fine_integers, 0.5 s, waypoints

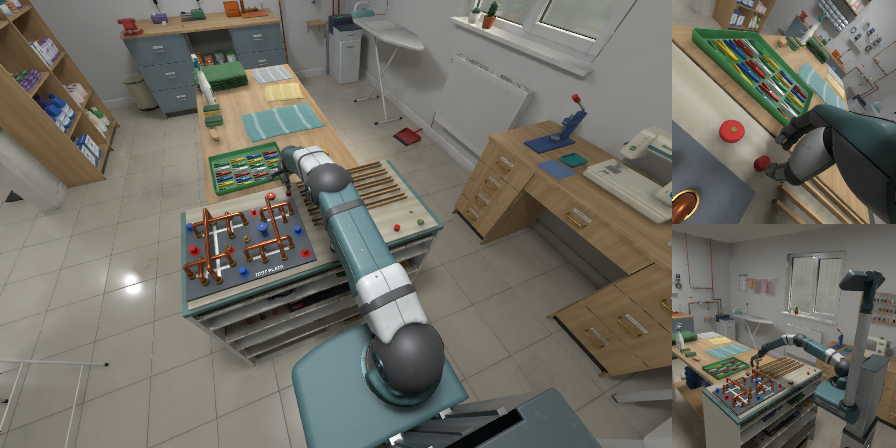R 825 61 70, 0 0 -100, 100 6 0, 32, tips 15 24 125, 24 71 126, 7 70 125. Base. Head -21 51. Camera 11 146 792, 58 -22 -78, -35 -94 0
82502,6061,6983,21500,22879,-14,3201,1521,2350,12456,2362,7073,12571,670,7029,12535,0,0,0,-3603,8962

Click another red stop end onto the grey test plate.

82354,6052,5426,21506,22884,-16,3190,1543,2362,12455,2359,7079,12568,667,7035,12531,17,1,0,-3601,8958
